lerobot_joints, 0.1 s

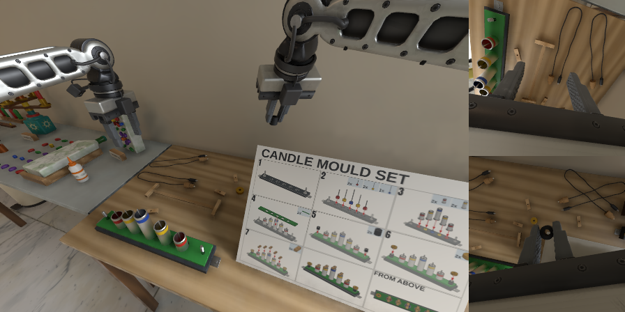R joints 114 7 -91 74 -86 81 46, 528 50 1089, 40 16 -90, 37 -93 0, 19. L joints 124 69 -114 82 -80 99 104, 440 460 1009, 0 0 -100, 100 6 0, 64. Torso joints 355. Base. Camera 124 27 1245, 78 25 -58, 30 -95 0
{"right_j1.pos": 114.0, "right_j2.pos": 7.2, "right_j3.pos": -91.2, "right_j4.pos": 73.9, "right_j5.pos": -85.6, "right_j6.pos": 80.7, "right_j7.pos": 46.4, "right_grip.pos": 17, "left_j1.pos": 123.6, "left_j2.pos": 69.3, "left_j3.pos": -114.2, "left_j4.pos": 81.8, "left_j5.pos": -79.8, "left_j6.pos": 98.8, "left_j7.pos": 104.0, "left_grip.pos": 58, "t1.pos": 354.8, "forward.pos": 0.0, "left.pos": 0.0, "turn_left.pos": 0.0}

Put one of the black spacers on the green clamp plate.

{"right_j1.pos": 111.4, "right_j2.pos": -4.0, "right_j3.pos": -90.7, "right_j4.pos": 60.8, "right_j5.pos": -86.1, "right_j6.pos": 78.2, "right_j7.pos": 38.7, "right_grip.pos": 0, "left_j1.pos": 123.6, "left_j2.pos": 69.3, "left_j3.pos": -114.2, "left_j4.pos": 81.7, "left_j5.pos": -79.7, "left_j6.pos": 98.8, "left_j7.pos": 104.0, "left_grip.pos": 58, "t1.pos": 354.8, "forward.pos": 0.0, "left.pos": 0.0, "turn_left.pos": 0.0}
